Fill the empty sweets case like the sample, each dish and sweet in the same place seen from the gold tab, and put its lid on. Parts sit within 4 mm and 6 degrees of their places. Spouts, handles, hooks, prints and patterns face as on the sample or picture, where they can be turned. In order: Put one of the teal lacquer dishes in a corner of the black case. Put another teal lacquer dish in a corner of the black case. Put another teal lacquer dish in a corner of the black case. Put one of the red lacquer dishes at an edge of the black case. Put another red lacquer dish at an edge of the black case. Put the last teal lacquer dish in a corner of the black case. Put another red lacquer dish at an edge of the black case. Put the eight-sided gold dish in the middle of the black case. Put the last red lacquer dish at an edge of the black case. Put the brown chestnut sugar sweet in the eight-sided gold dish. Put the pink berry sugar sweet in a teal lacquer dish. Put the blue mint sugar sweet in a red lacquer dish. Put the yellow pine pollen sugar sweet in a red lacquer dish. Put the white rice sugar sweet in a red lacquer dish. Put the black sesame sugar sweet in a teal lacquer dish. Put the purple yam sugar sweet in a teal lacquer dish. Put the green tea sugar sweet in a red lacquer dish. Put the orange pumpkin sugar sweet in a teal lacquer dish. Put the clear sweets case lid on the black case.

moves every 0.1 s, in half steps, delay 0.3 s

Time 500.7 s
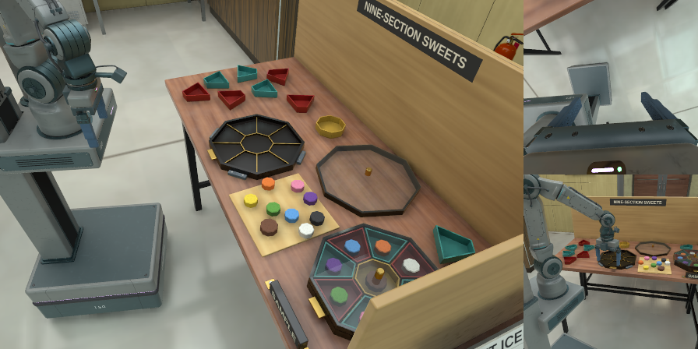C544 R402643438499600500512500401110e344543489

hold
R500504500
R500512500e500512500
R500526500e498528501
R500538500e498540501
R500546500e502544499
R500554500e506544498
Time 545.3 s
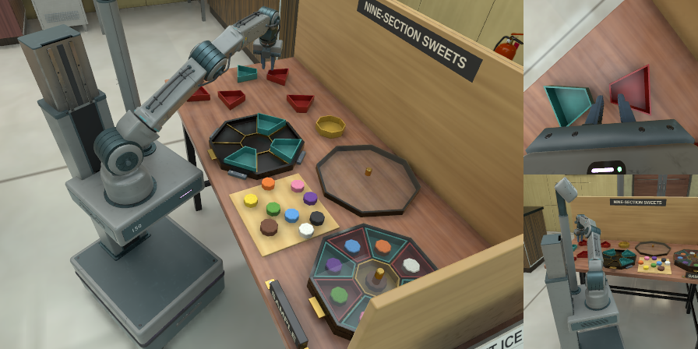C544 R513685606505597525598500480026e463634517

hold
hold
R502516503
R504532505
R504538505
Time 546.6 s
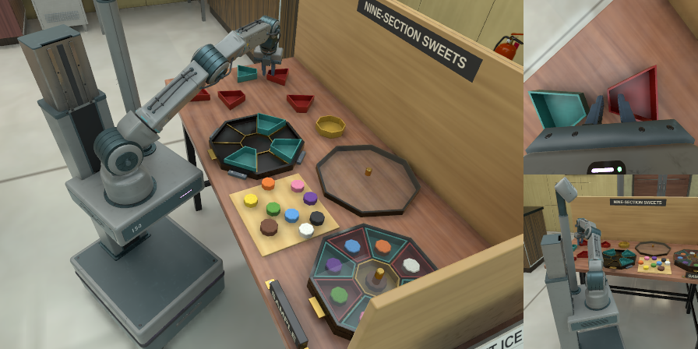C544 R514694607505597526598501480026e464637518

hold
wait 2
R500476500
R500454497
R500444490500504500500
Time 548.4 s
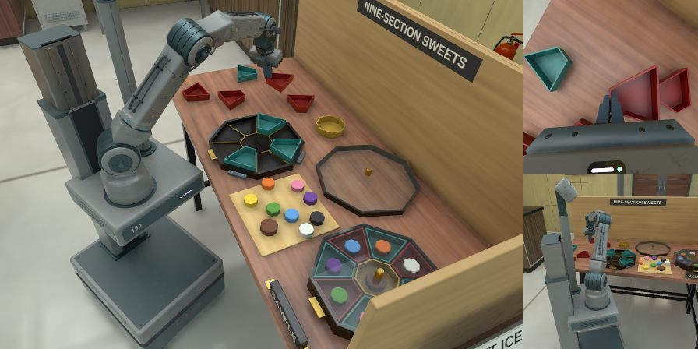C544 R512679570512597523588500452002e456606488

R496500391498522501500
R496498391497522500500
R496498391499520498500
R495500394500520500500
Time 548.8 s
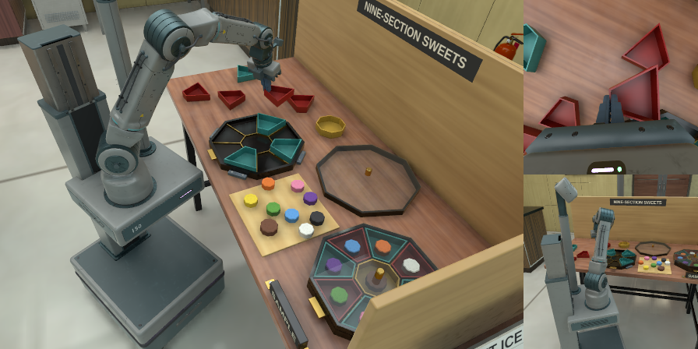C544 R511678547515597521579501439002e446596474

R495500394498520501500
R497500392498520501500
R496498391500522500500
R495498389500522500500
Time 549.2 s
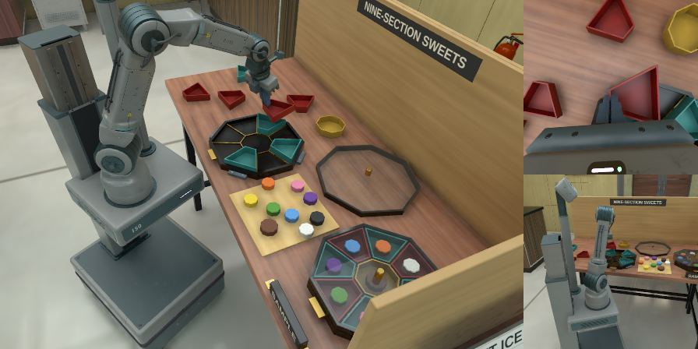C544 R510678524519597518569500428002e434589466

R494500392499520498500
R496502398497520500500
R495504406498520501500
R497506422498520501500
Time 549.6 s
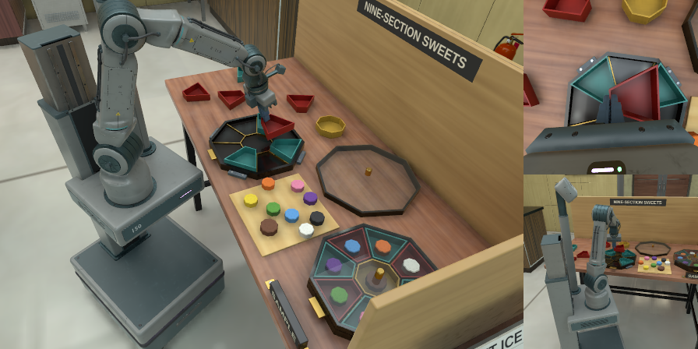C544 R508678501521597515557500418002e423586461

R496508438500518500500
R499508458500514500500
R499506476500510500500
R499506488
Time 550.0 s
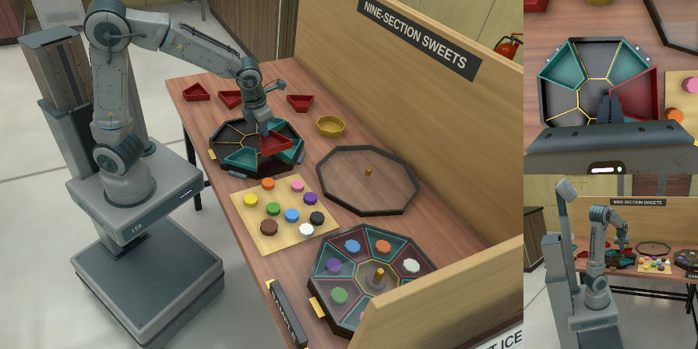C544 R508679483523597511545500411002e417584460

R499506496
R500504500
hold
hold
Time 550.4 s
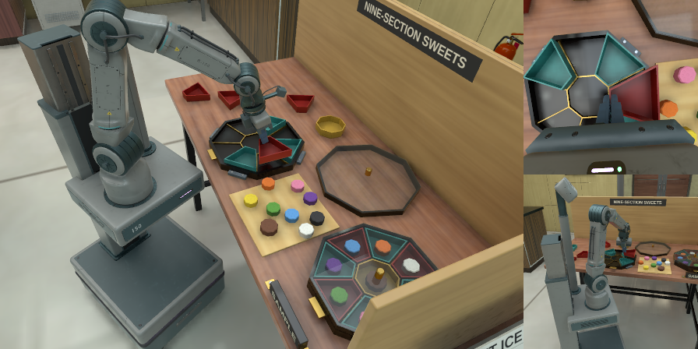C544 R507681478524597510539500408002e416584460

R500500500
R500504500
R497520500
R496536501499500498500
R498540501
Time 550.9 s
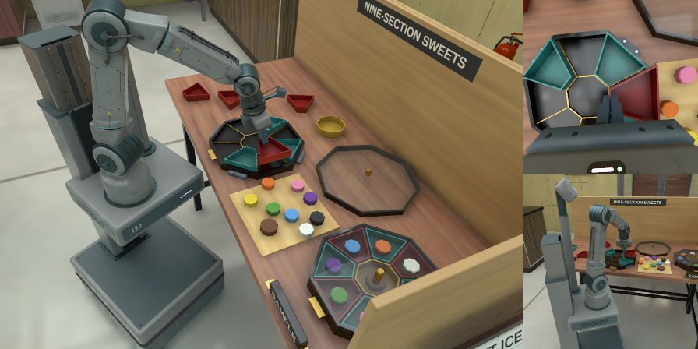C544 R507681478523597510539500408002e416584459

R498532501
R499524498
R499516498
R500508500
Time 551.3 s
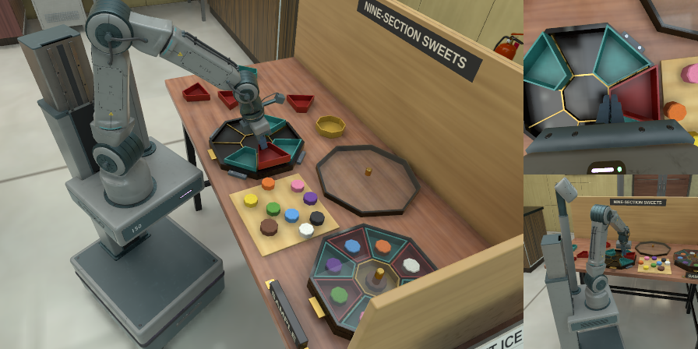C544 R507687479524597510540499408002e419585459

hold
hold
R500500500500500500513
hold
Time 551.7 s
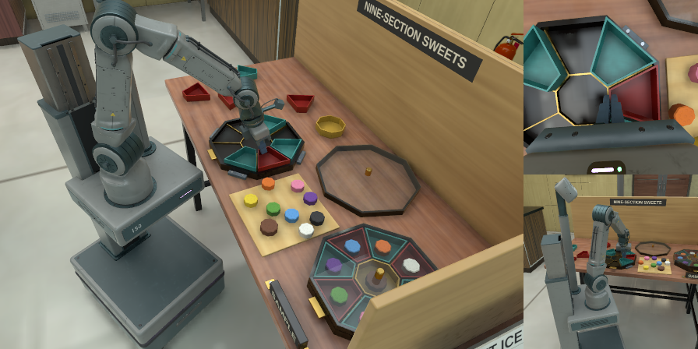C544 R507691478524597510540499408002e421585458

hold
hold
R500486500
R500462500
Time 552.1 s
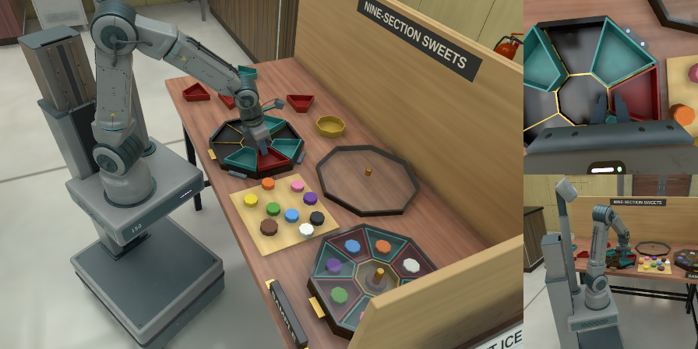C544 R507691478524597510539499408015e421585458

R502448506501502502500
R507454512500504503500
R516466528499508506510
R525474544498510507500
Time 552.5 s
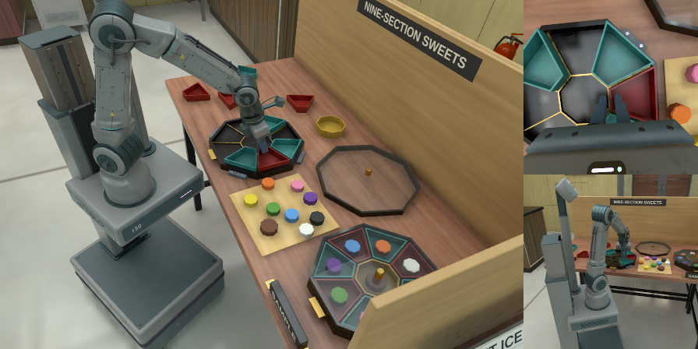C544 R507688478524597510539499408015e419585459

R535480561499512508500
R542488576500514510500
R549494588500514510500
R552498593497514510500
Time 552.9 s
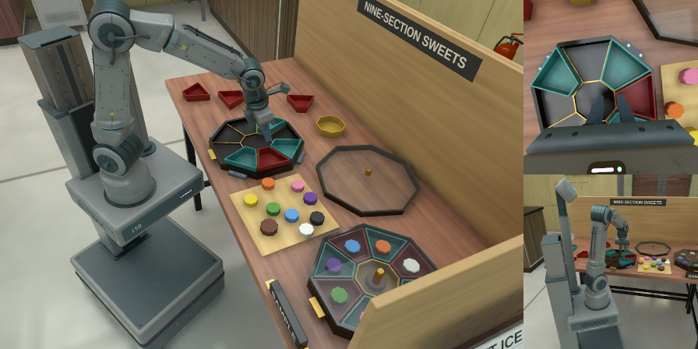C544 R510680484521597508535500406025e420585460

R555500596497514510500
R555502596499516508500
R555502596499516508500
R553500595499514508500
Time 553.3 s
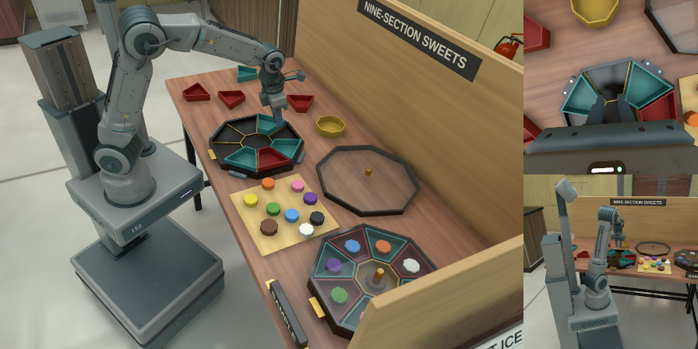C544 R520678501515599505525501403025e437590462

R552504593499514508500
R550510587499514508500
R545516576499514508500
R534522562500514507500
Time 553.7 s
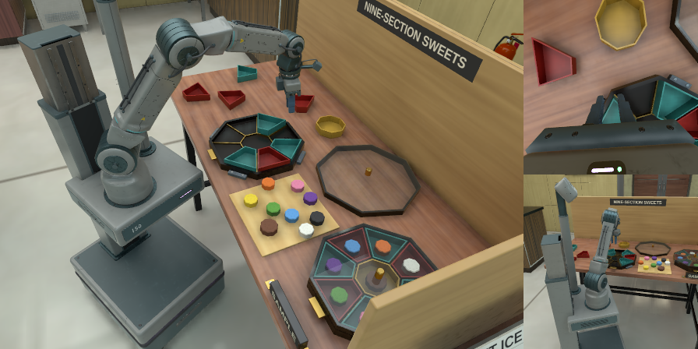C544 R532678522508600502514501401025e455601472

R525524544501512504500
R516524528501508504500
R509518516500504503500
R506508508
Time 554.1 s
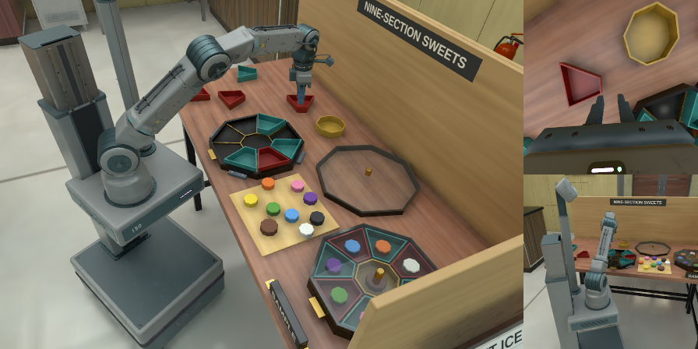C544 R541681538502600500503500400025e469617486

R502502506
hold
hold
hold
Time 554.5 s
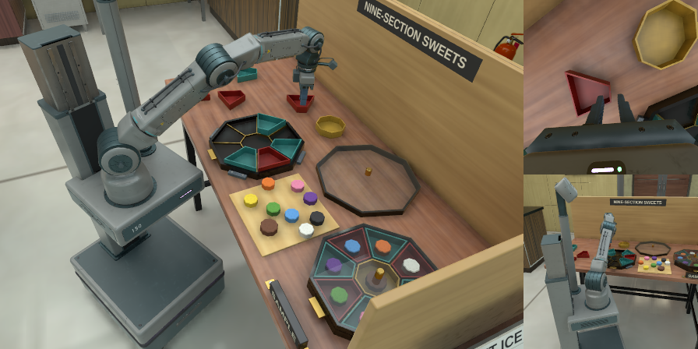C544 R543685542500600500499500400025e472624491

hold
R500518497
R501538494
R501540494
R498530497
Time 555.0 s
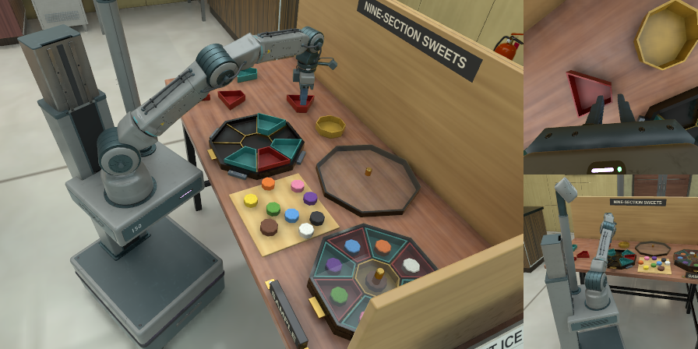C544 R544685543500600500499500400025e472624491

R497518500
R500512500
hold
hold
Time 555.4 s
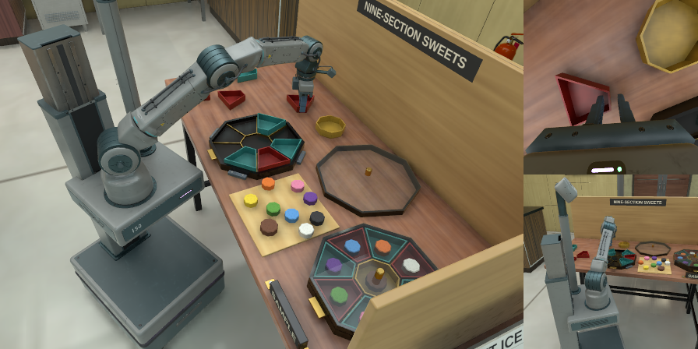C544 R543693542500600500499500400025e473625490

R500500500500500500475
hold
hold
hold
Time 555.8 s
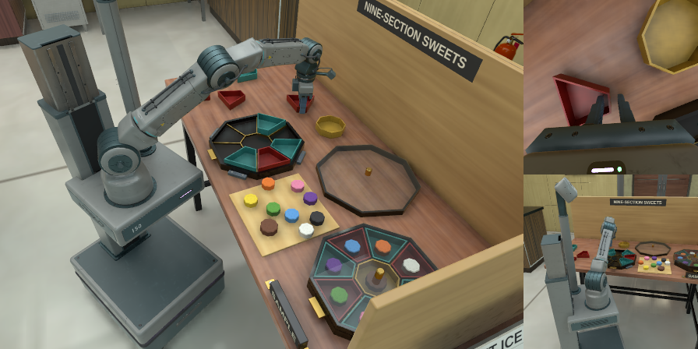C544 R544694542500600500499500400019e473625490

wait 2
R499476498
R498454497
R491442494502496499500
R482448486502492499500
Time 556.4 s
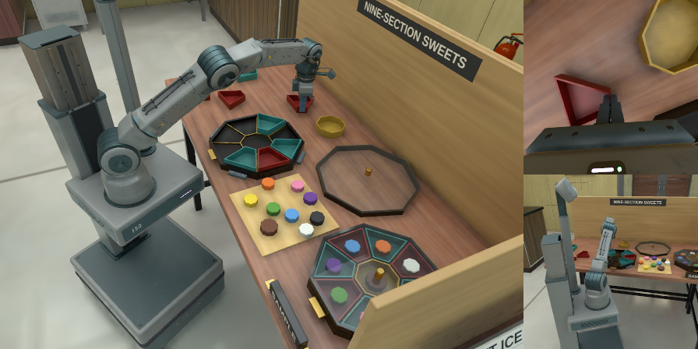C544 R544694542500600500499500400001e473625490

R467458472500490500500
R453466460500488500500
R438476451500484500500
R429484441500482500500
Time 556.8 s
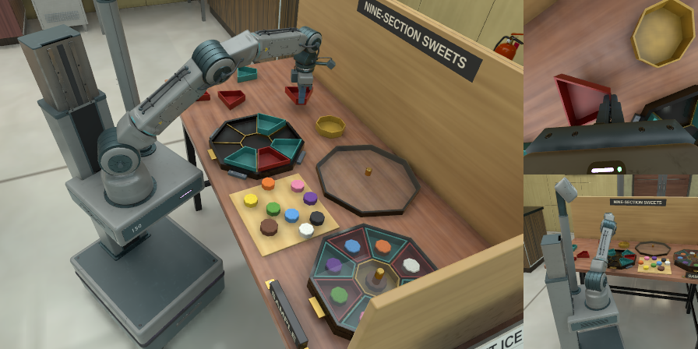C544 R541683540500600500503500400001e470620489

R419492435500482500500
R414496432500484500500
R415498429500484503500
R416500431500482503500
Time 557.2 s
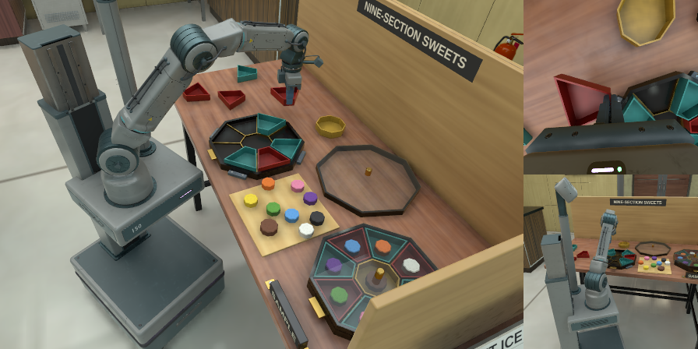C544 R528679529501600500514500401001e460606478

R421502437500482500500
R426502441500484500500
R440506450498484501500
R453508460498486501500
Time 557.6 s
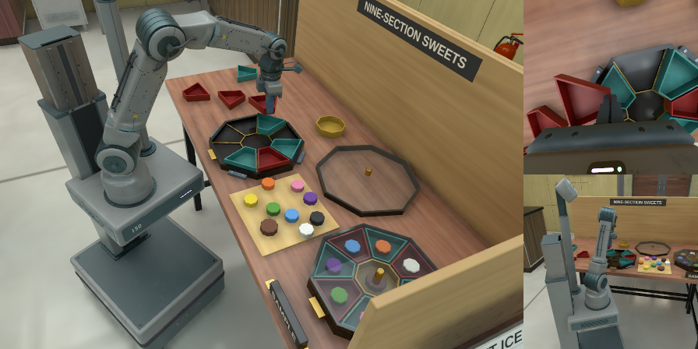C544 R510679515500600501527500404001e443593468

R468508474500490500500
R479506486501494502500
R492508493
R499506498498498501500
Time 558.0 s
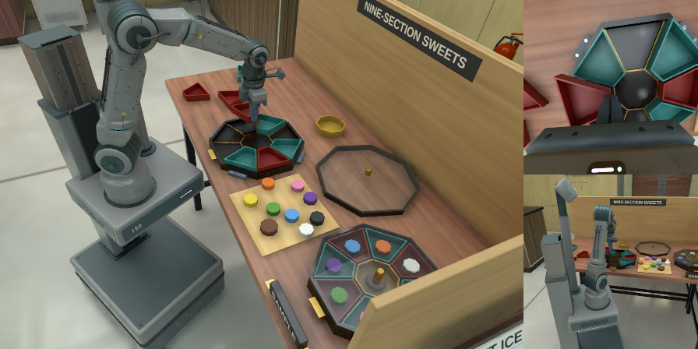C544 R498680505501600500537500407001e428587464

R500502500
R500500500
hold
hold
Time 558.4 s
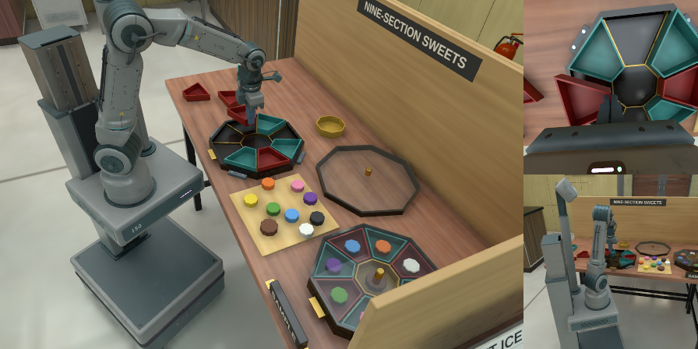C544 R496681504500600500539500408001e426587464

R500520500
R502540499
R502544499
R499534498
R499522498
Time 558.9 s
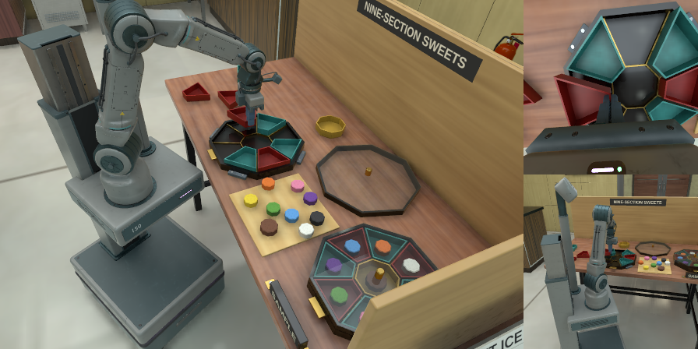C544 R496684504500600500539500408001e427587464

R502516499
R500508500
hold
hold
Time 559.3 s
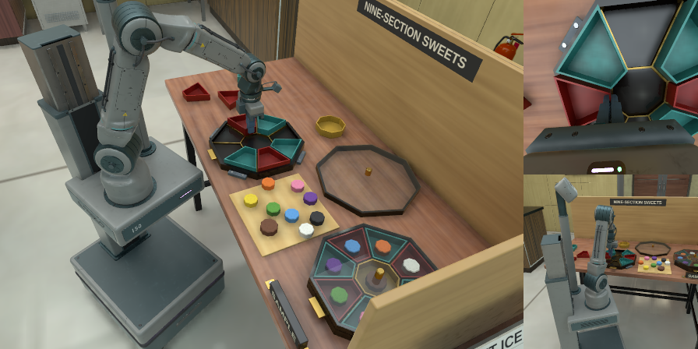C544 R496691504500600500539500408001e431588464

R500500500500500500514
hold
hold
hold
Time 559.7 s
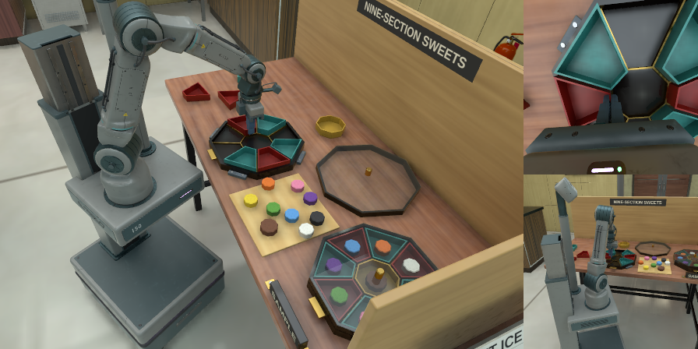C544 R496692504500600500539500408001e431588464

R500486500
R500462500
R499448506
R498452514
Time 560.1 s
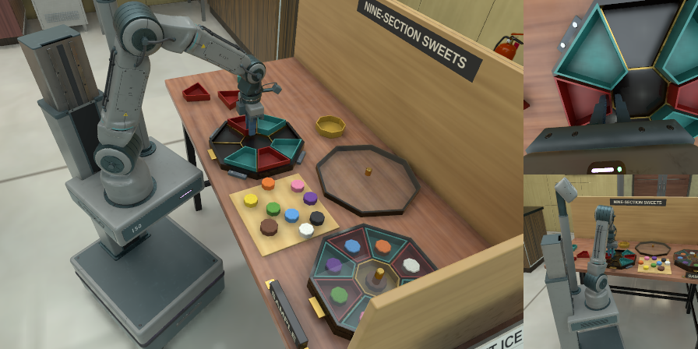C544 R496692504500600500539500408015e431588464

R497462532500498500510
R497470552
R497478570
R496486585
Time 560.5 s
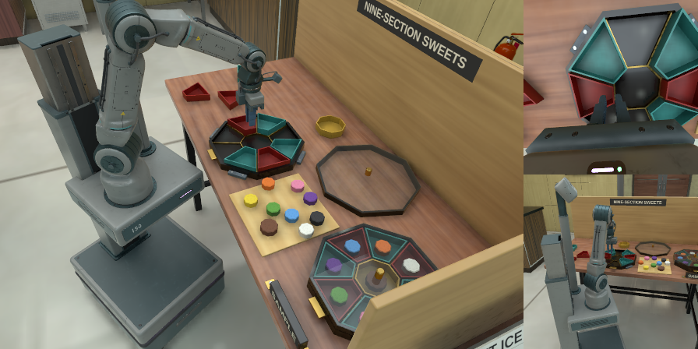C544 R496682506500600500539500408015e427587464

R493492598
R493498605
R493500608500498500500
R494500609
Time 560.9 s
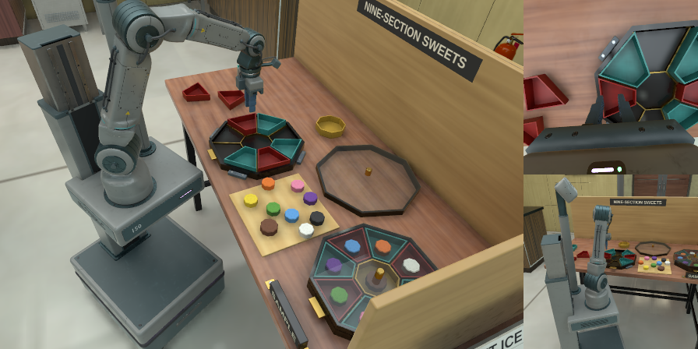C544 R495678519500600500540500408025e431588467

R494500609
R494500609
R493500608
R493500608500498500500
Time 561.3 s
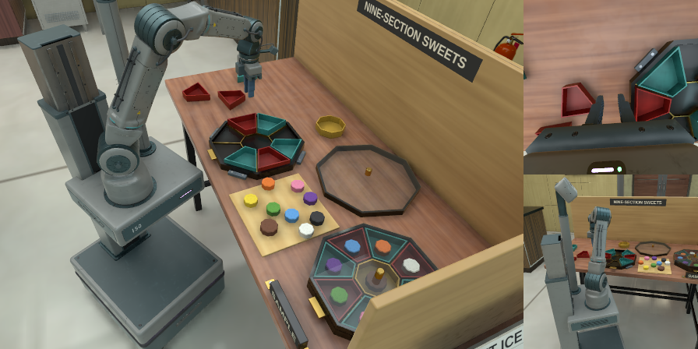C544 R494677544500600499541499409025e441593477

R493500608
R493502608
R495504604
R494508599
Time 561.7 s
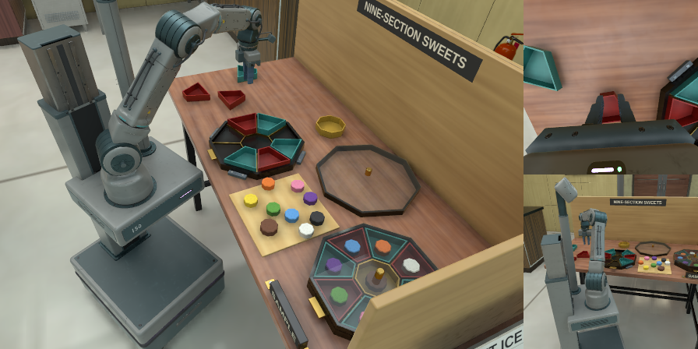C544 R493677567500600499542499409025e449602491

R495516586
R497522570502498499500
R499524548
R498524531
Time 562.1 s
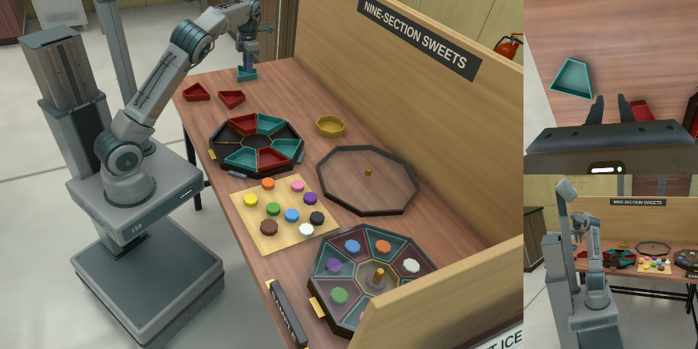C544 R492679589500600499541499409025e453615508

R497518520
R498508511
hold
R501498502
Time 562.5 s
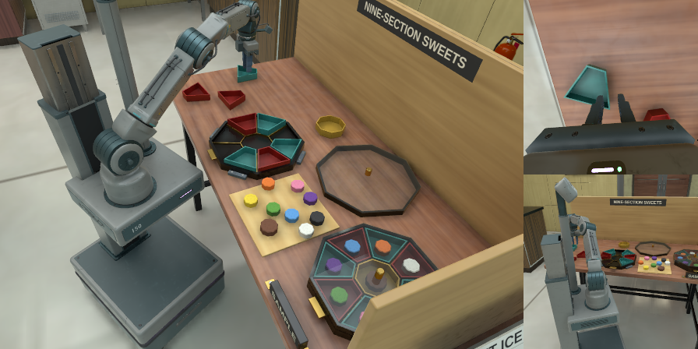C544 R491684598500600499542499409025e453625519

hold
hold
hold
R499522498
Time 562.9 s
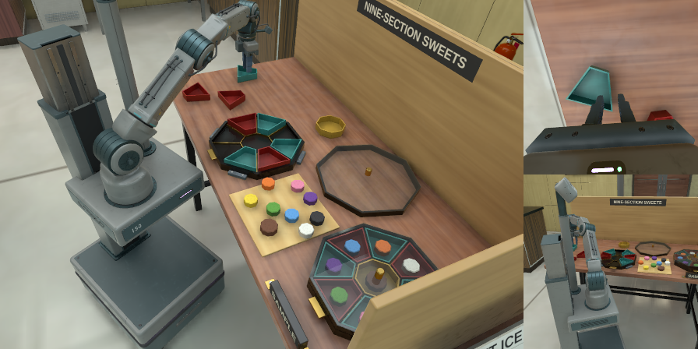C544 R492684600501600500542499409025e453626520

R502544499501500502500
R502546499
R502530499
R499518498
R502512499
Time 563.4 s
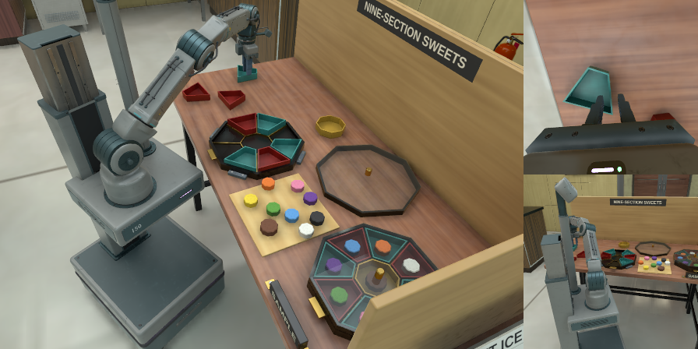C544 R492689600500600500542500409025e454627520

hold
hold
R499500498500500500474
hold
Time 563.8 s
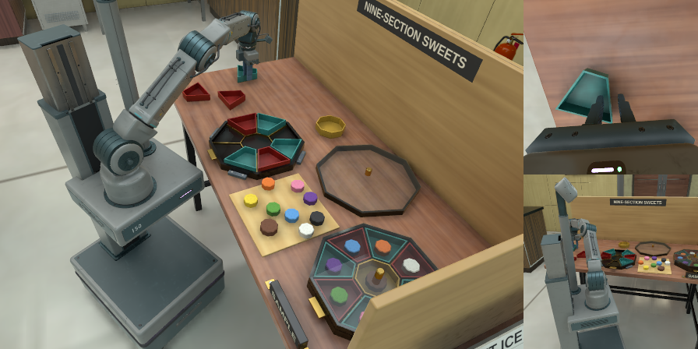C544 R492694599500600500542500409025e455627520

hold
hold
hold
hold
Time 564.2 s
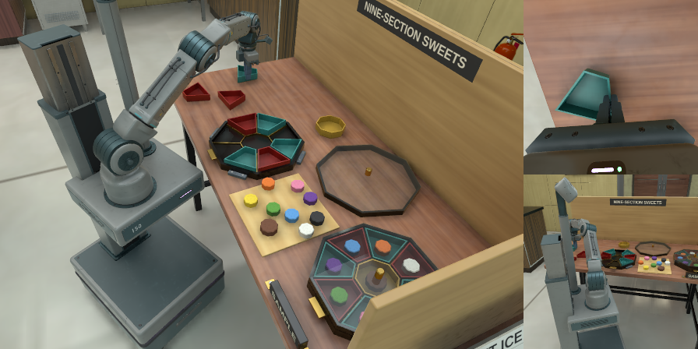C544 R492694599500600500542500409002e455627520

R498476501
R499452498
R497440490500502500500
R498444477500504500500e499472476
R495454456500506500500
R492466439500508500500
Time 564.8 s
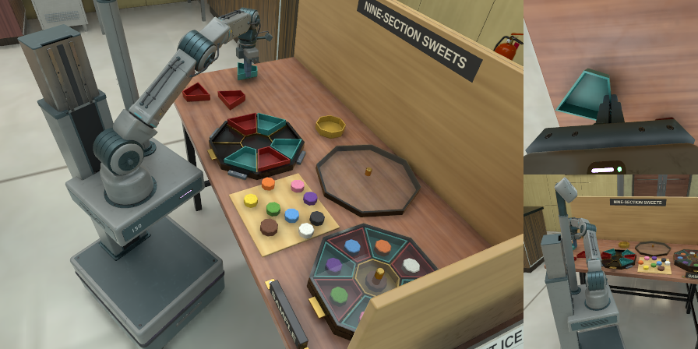C544 R492689599500600500542500409002e454627520

R489476421500510500500
R486484408500512500500
R485490396500512500500
R484494392500510500500
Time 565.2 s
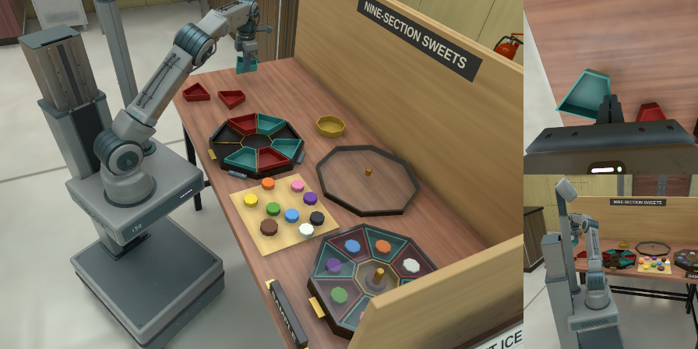C544 R491680591500600500538500408002e453617511

R485498389498510501500
R485500389500510503500
R485500389498512501500
R485498389500512500500
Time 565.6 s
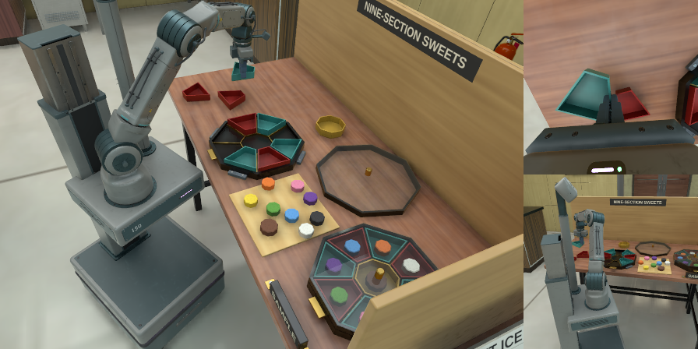C544 R488678570501600500531500405002e447602493

R484498392500510500500
R486498391500510500500
R486500391498510501500
R485498389498512501500
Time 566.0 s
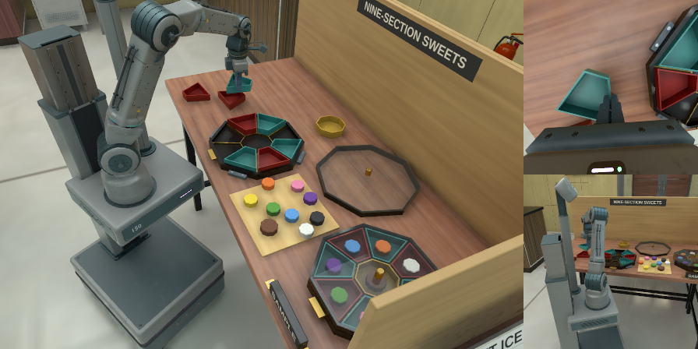C544 R484678547500600500523500403002e436591478

R486498391500512500500
R484498392500510500500
R485502396497510500500
R488504404497510500500
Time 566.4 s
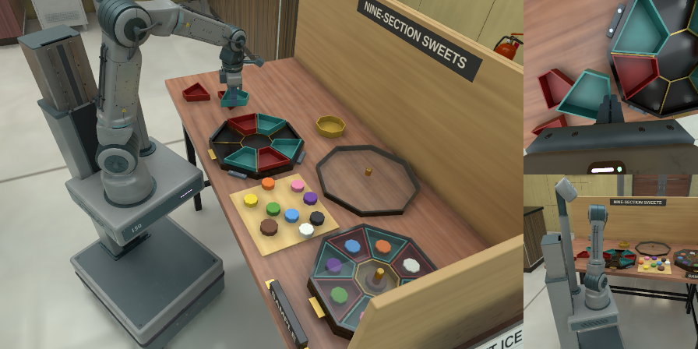C544 R481678523500600500515500401002e421585469

R490506420500510500500
R492508439500510500500
R494508459500508500500
R496508475
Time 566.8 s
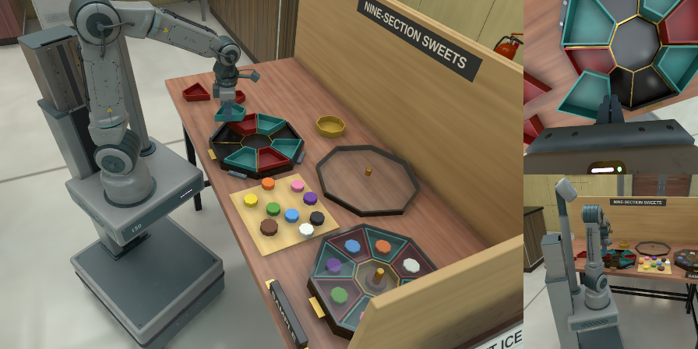C544 R478678502500600500508500400002e406583465

R499506488500502500500
R500506497
hold
hold
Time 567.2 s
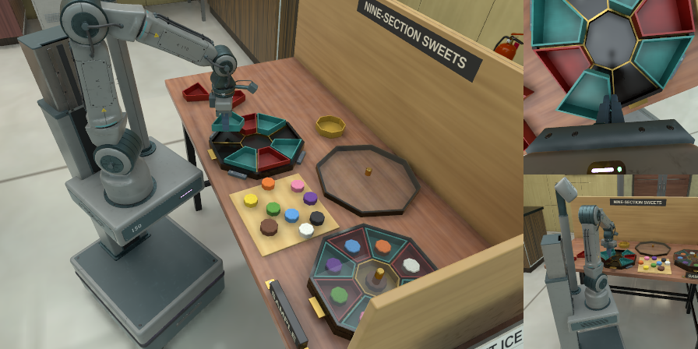C544 R476680492500600500502500400002e402583464

hold
R500524500
R499546498
R500548497
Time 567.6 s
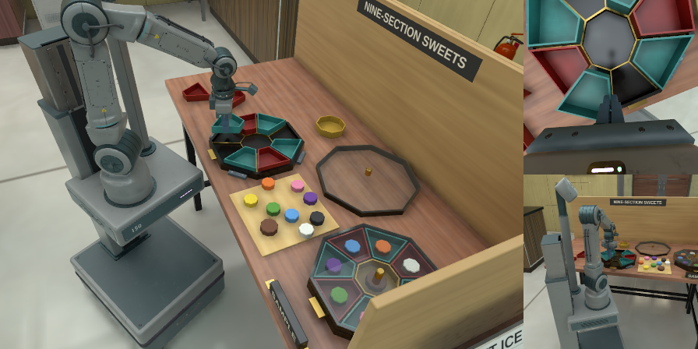C544 R476681492500600500502500400002e402583464

R500534500500502500500
R500522500
R500516500
hold
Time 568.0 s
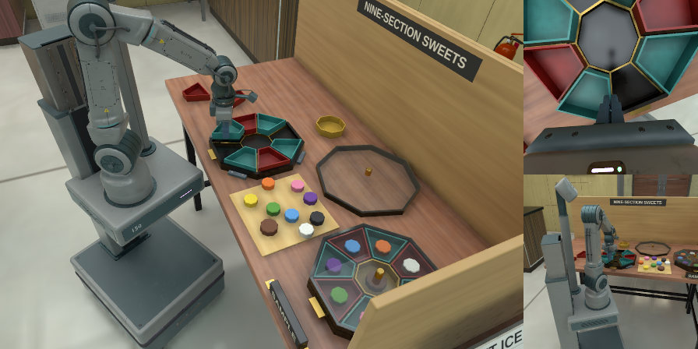C544 R476688491500600500502500400002e406583464

hold
hold
R502502499500500500513
hold
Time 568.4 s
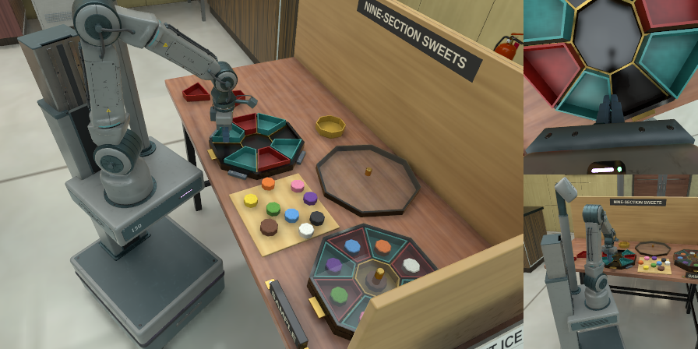C544 R476692492500600500501500400002e409583464

hold
hold
R498486501
R498462501
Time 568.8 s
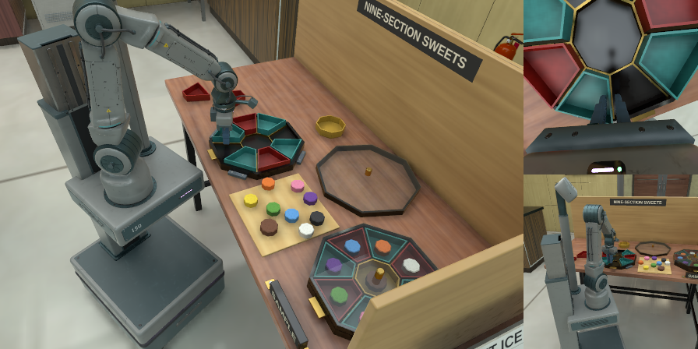C544 R476692491500600500501500400015e409583464

R496450505500502500500
R495454514500508500500
R488466531500516500510
R482476549500524500500
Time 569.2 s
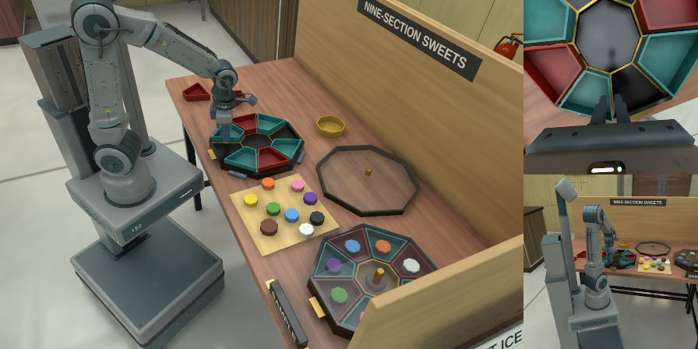C544 R476688492500600500501500400015e407583464

R476484568498528501500
R472488583498532501500
R468494594500532500500
R463498600501532502500
